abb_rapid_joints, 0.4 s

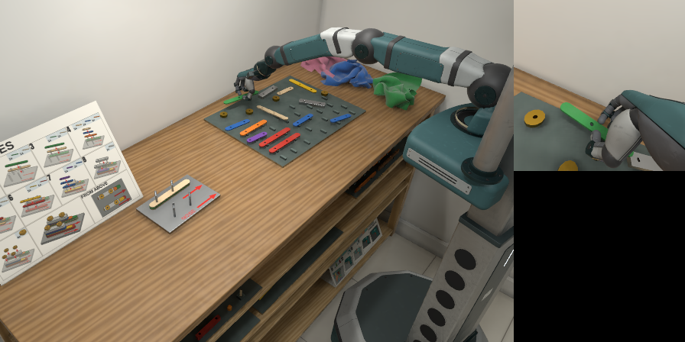R joints -13 84 35 22 20, 828 207 39, 1 21 -98, 100 -4 0, 7, tips 18 31 107, 18 61 108, 6 44 67. Torso joints 719. Base. Camera -382 1073 924, 60 -48 -64, -60 -80 3
MoveAbsJ [-13.2,84.0,35.5,21.7,19.7], vmax, fine, tool0;
g_MoveTo 6.9;
Set_thumb [18.1,30.5,106.6];
Set_index [18.3,61.2,108.2];
Set_middle [6.2,43.7,66.9];
Set_torso [719.2];
Set_base [0.0,0.0,0.0];

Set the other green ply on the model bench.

MoveAbsJ [-12.5,73.3,47.6,27.8,2.6], vmax, fine, tool0;
g_MoveTo 0.0;
Set_thumb [17.2,33.6,104.6];
Set_index [18.3,57.0,106.1];
Set_middle [6.2,44.6,65.0];
